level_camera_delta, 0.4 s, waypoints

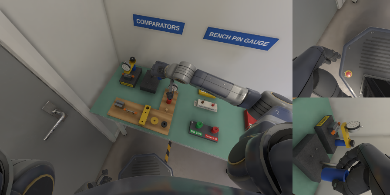R 77 500 466, 22 77 60, -94 1 33, 22, tips 16 27 124, 21 63 125, 4 66 126, -12 60 122, -28 61 109. L -211 917 -79, 58 74 -34, 51 -66 -55, 96, tips 15 12 123, 21 -106 124, 4 -106 125, -13 -107 122, -28 -104 102. Base. Head -4 58. Camera 1513, 0 85 53, 100 0 0

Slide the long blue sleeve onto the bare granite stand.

R478462582501500500485t499514496i499493498m500494498r500497499l500501500 L500500500m500500500 B500500500 E500500
